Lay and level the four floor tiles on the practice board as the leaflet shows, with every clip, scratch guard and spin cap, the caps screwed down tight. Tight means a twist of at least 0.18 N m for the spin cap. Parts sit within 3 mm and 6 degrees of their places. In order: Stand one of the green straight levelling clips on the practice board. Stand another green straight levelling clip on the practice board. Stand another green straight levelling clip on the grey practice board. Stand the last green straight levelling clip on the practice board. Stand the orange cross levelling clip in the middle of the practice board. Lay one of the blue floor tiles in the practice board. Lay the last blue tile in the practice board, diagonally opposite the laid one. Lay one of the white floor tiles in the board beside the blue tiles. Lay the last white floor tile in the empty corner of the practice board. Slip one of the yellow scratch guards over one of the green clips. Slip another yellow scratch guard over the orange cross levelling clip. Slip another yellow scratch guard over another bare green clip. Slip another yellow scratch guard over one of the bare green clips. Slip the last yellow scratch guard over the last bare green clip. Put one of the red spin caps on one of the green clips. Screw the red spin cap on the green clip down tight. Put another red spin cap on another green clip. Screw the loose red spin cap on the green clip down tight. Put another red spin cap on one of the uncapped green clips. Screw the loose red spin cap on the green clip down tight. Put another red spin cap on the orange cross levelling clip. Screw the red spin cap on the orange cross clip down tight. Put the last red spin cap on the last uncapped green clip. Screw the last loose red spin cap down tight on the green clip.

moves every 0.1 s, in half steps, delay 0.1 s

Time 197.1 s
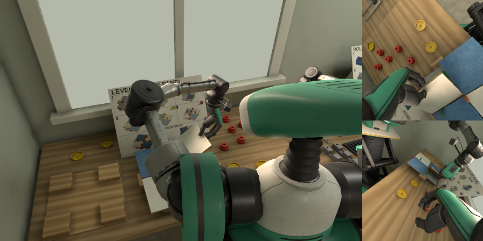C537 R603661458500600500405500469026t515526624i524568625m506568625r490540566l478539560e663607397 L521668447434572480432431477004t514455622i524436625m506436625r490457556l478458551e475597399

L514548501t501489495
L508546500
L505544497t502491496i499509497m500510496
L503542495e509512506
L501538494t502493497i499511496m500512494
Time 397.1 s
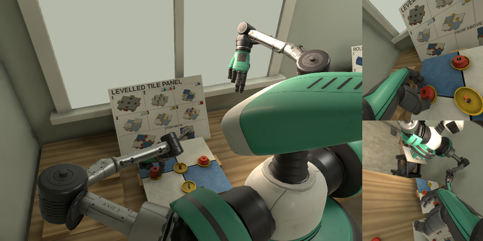C537 R561631482500600500471500404042t515518624i523575625m506575625r490540566l478539559e605590437 L475679411501600501590499456036t515479624i524428625m506428625r490459566l479461559e442609338

L500500498498390500500e548506587
L502502498496390499500e559474583
L502500498496390499500e565450574
L502496498498402502500e560448557
L502496498498440500500
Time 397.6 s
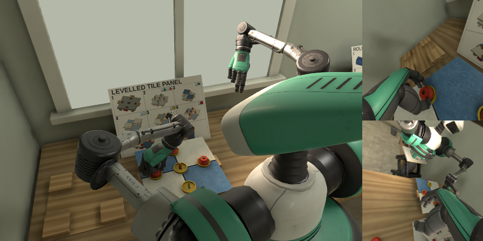C537 R561632482500600500471500404042t515518624i523575625m506575625r490540566l478539559e605590437 L475679411499600501588500548036t515479624i524428625m506428625r490459566l479461559e456602356

hold
hold
hold
L500500498
hold
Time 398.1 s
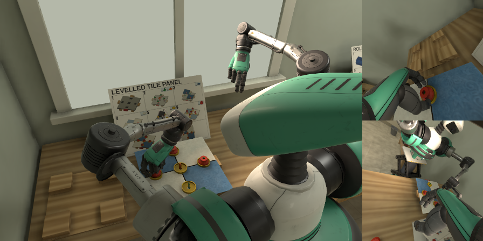C537 R561631482500600500471500404042t515518624i523575625m506575625r490540566l478539559e605590437 L475679411500600501583500556036t515479624i524428625m506428625r490459566l479461559e457602357

L500500498
hold
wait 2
L502498500500502500500t500499500i500501500e505492503
L502500500500504500500t500495500i500505500m500504500
L500498498500506500500
